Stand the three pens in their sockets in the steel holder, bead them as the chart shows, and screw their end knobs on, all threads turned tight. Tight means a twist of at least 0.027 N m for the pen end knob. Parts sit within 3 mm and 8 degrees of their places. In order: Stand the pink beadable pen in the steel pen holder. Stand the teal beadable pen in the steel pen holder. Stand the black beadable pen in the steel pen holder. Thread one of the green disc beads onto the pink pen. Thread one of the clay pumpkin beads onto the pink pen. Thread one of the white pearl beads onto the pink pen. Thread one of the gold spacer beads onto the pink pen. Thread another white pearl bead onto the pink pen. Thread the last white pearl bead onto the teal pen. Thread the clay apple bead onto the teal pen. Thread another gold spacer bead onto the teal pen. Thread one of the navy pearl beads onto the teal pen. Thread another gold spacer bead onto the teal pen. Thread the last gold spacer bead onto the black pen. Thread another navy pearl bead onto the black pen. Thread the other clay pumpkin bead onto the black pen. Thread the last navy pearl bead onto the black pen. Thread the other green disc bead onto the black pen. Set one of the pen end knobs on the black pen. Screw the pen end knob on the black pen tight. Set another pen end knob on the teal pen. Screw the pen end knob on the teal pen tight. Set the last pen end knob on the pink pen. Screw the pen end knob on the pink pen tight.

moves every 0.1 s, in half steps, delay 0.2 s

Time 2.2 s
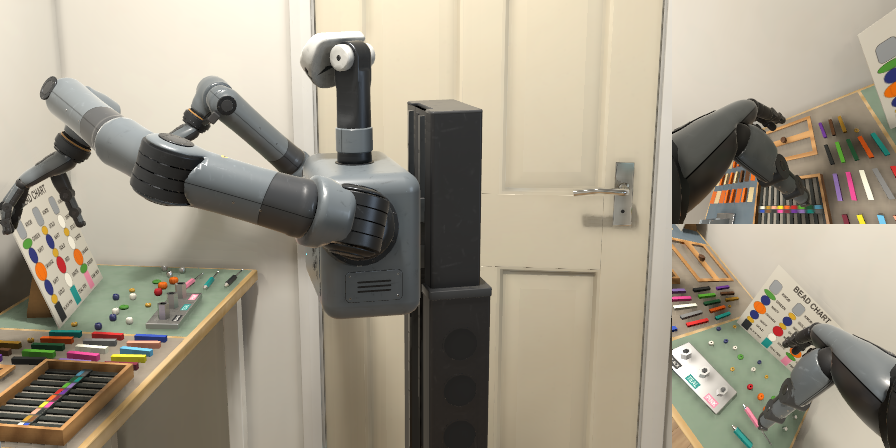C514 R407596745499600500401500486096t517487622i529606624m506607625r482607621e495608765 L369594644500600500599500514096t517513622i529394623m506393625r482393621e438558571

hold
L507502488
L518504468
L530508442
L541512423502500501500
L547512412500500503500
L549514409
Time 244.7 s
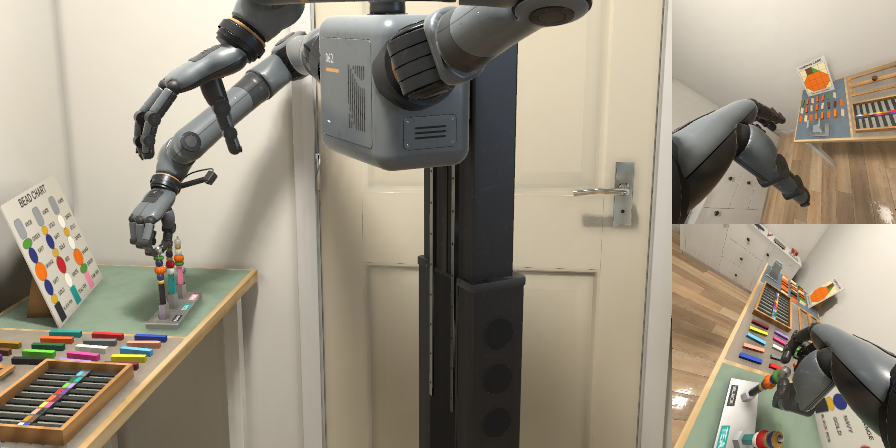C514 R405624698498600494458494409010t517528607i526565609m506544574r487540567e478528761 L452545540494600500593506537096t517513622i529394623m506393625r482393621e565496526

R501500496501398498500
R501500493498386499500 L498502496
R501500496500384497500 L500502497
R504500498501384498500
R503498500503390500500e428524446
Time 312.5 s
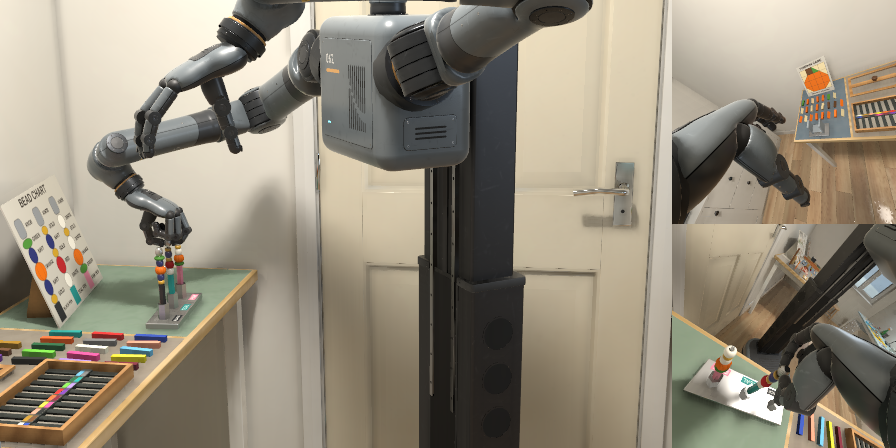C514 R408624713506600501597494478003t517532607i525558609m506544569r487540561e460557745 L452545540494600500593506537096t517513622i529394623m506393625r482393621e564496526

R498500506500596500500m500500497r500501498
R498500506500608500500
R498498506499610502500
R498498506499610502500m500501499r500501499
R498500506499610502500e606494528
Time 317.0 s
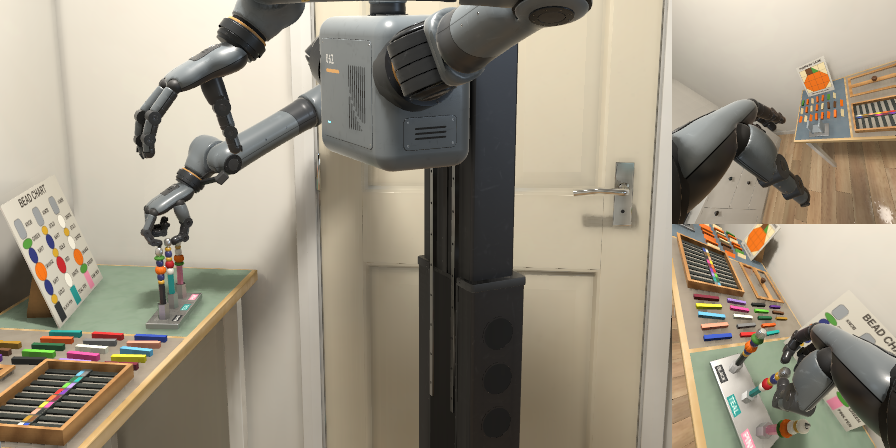C514 R407624716495600496412493453010t517527607i526565609m506543575r487541566e506543762 L452545540494600500593506537096t517513622i529394623m506393625r482393621e564496526

R498498499500450500500 L499500502
R501496498498450499500
R502498497498450499500
R504500495500432497500e463540489
R502500494500406497500
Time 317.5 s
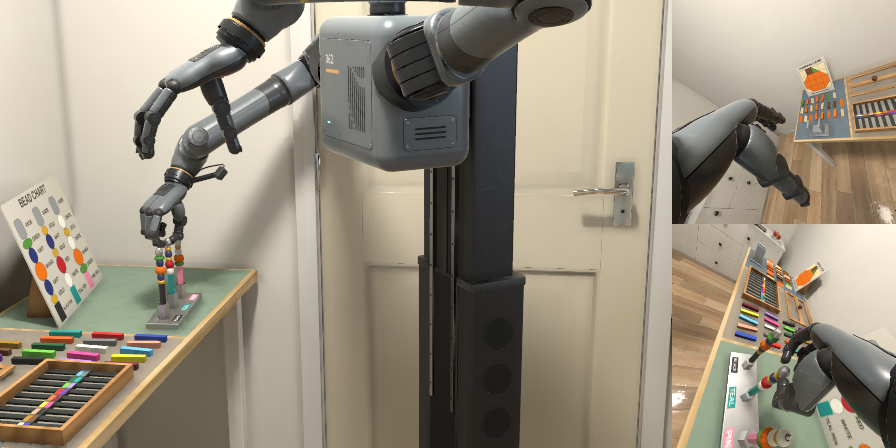C514 R407624716497600494446494416010t517527607i526565609m506543575r487541566e493535764 L452545540494600500593506537096t517513622i529394623m506393625r482393621e564496526

R499498492500388500500
R501500493500384500500 L497502498
R504500495501382498500
R504498498502384497500
R506498499501386498500
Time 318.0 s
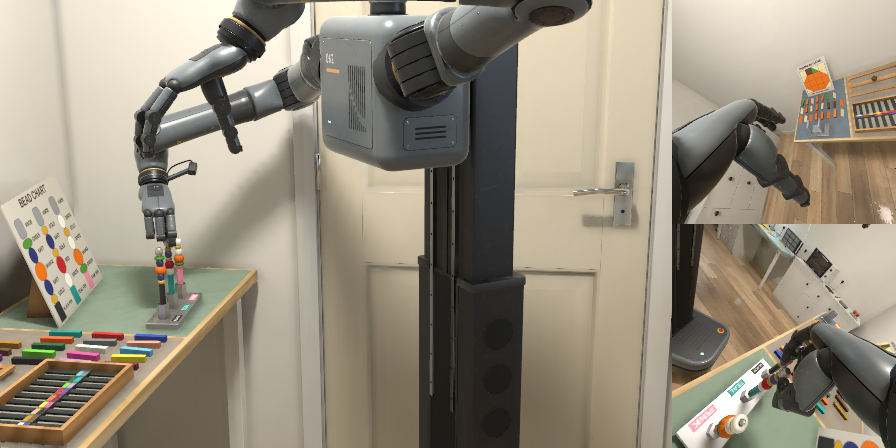C514 R407624714502600494531494405010t517527607i526565609m506543575r487541566e475546757 L452545540494600500593506537096t517513622i529394623m506393625r482393621e564496526

R506500499503392500500e438496466
R503500502503418500500e448472479
R502498504503462500500 L499500502
R502500504503490500500
hold
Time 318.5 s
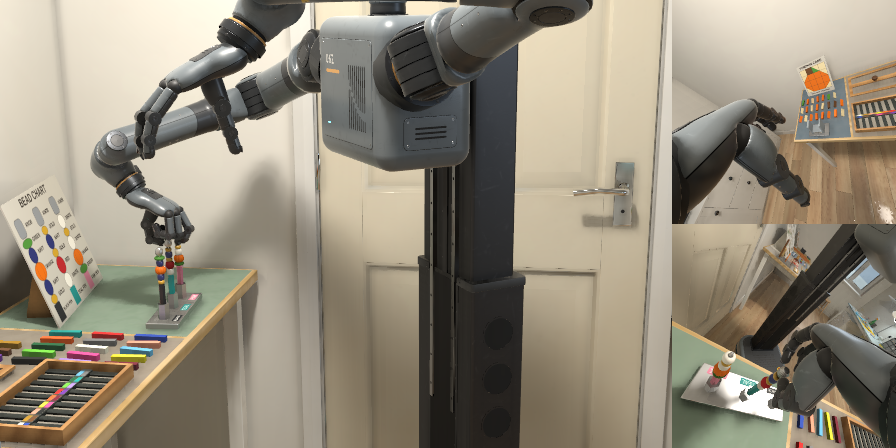C514 R409624714506600499596494474010t517527607i526565609m506543575r487541566e457548748 L452545540494600500593506537096t517513622i529394623m506393625r482393621e565496526

R500500500
R500502497
R498502496
R498502496t500505500i499495500
R498502496 L501498498
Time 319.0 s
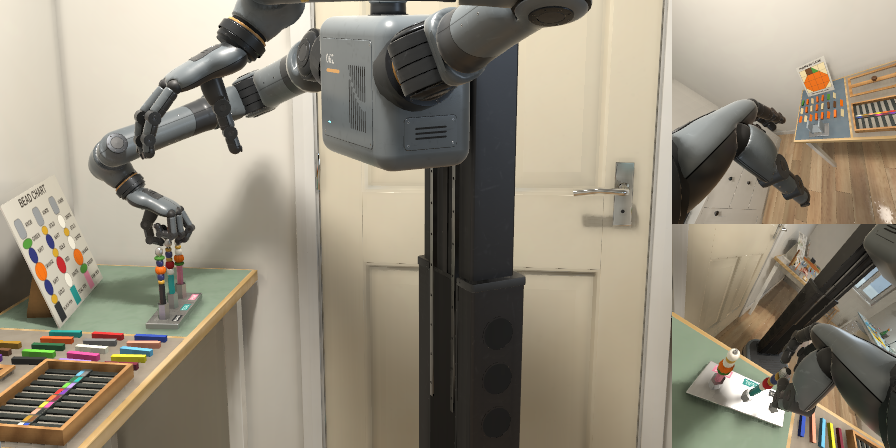C514 R409624714506600501597494478010t517527607i526565609m506543575r487541566e456548747 L452545540494600500593506537096t517513622i529394623m506393625r482393621e564496526

Ri499495500 L503498500
Ri499495500
Rt501498500i500498499m500500499
Rt501501499i500497498m500500497r500500498
R500500500t501503498i500497497r500500497
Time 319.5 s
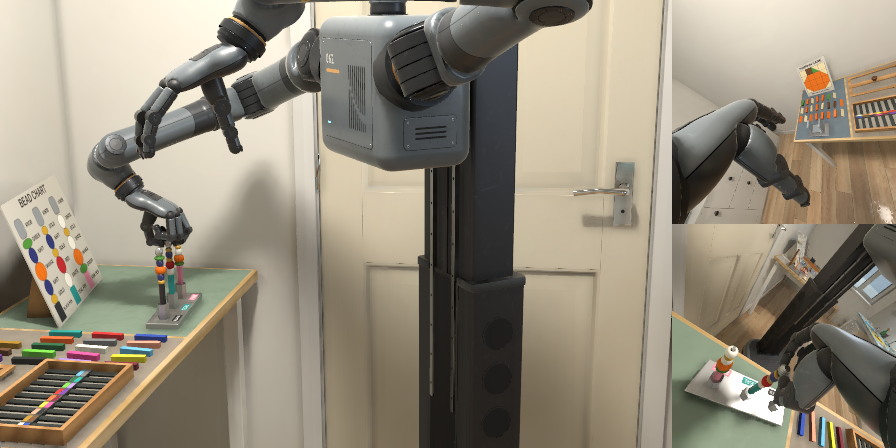C514 R408624714506600501597494478004t517531608i525559610m506543575r487541566e456548747 L452545540494600500593506537096t517513622i529394623m506393625r482393621e565496526

Rt501504498m500500497
Rt501506498i500495498m500500497r500500497e506510499
Rm500500497r500500497e512524497
Rm500500497e517536495
Rm500500497r500500497e519542492
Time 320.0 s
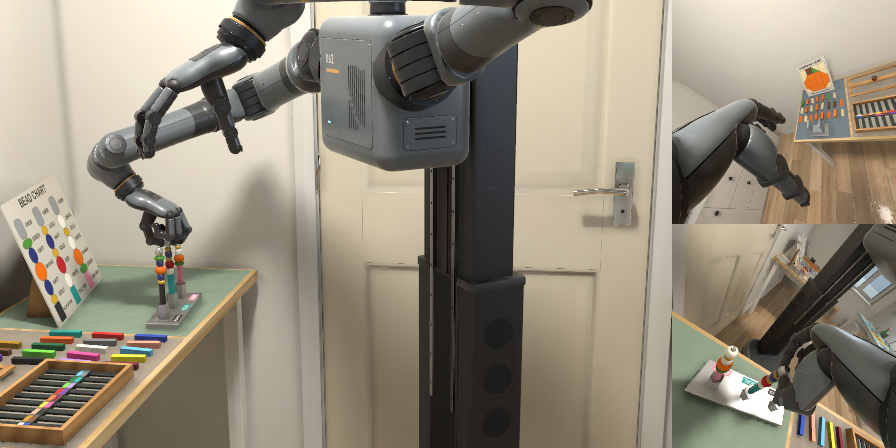C514 R408624714506600501597494478003t517531607i525558608m506544571r487541563e456549747 L452545540494600500593506537096t517513622i529394623m506393625r482393621e565496526

R500500500502506501500m500500497e518534494
R499500502502534501500i500495498m500500497r500501497e519512505 L499500502
R498500503500564500500 L499500502
R496500505499588502500m500500497r500501498
R496500505499604502500
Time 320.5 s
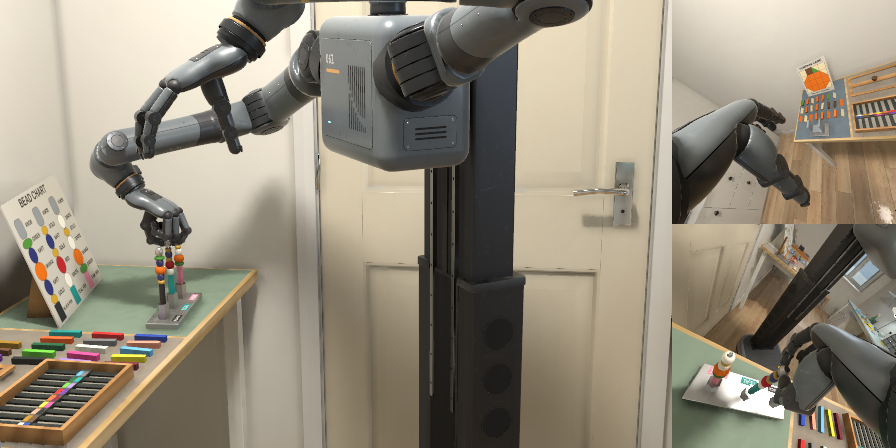C514 R408624714506600501594495467003t517531607i525558608m506544566r487541559e461557746 L452545540494600500593506537096t517513622i529394623m506393625r482393621e564496526

R498500506500610500500
R498500506500610500500m500501499r500501499
R499500504499610502500
R499502502499610502500 L501500498
R499502502499610502500 L501500498
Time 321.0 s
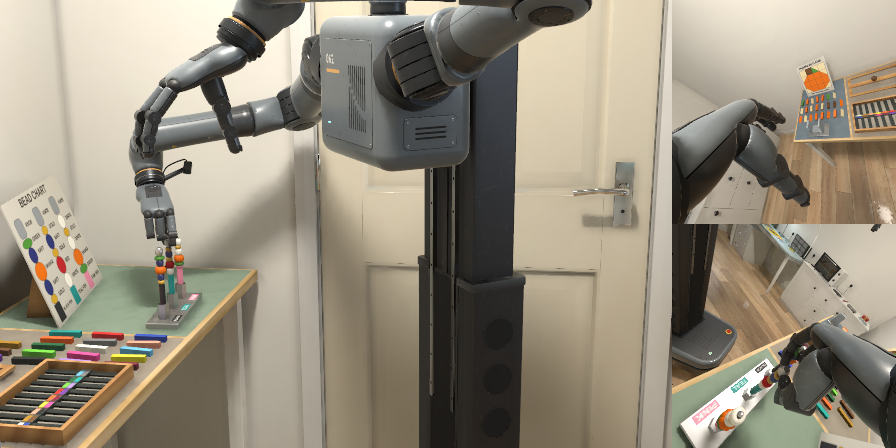C514 R407624715503600496516496401003t517531607i525558609m506544563r486542557e479556755 L452545540494600500593506537096t517513622i529394623m506393625r482393621e564496526

R499502504500608503500
R502500504500598503500
R502500501499586504500
R500500500499582504500e576564453
R500498497498584503500
